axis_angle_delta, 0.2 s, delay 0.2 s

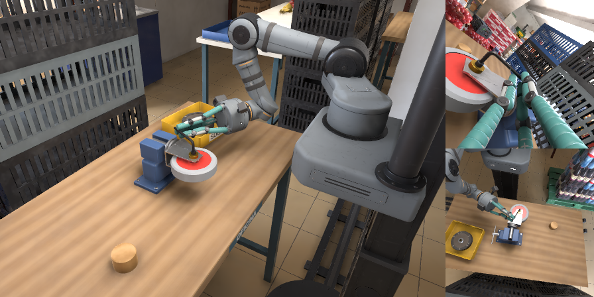R 474 155 188, 43 90 1, -1 -1 100, 11. Base. Camera -8 778 649, 41 -73 -55, -86 -50 2

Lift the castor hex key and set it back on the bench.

position: -0.3 -0.7 -0.1; rotation: -0.02 0.03 -1.00 2.1; gripper: 0.0
base: 0.0 0.0 0.0
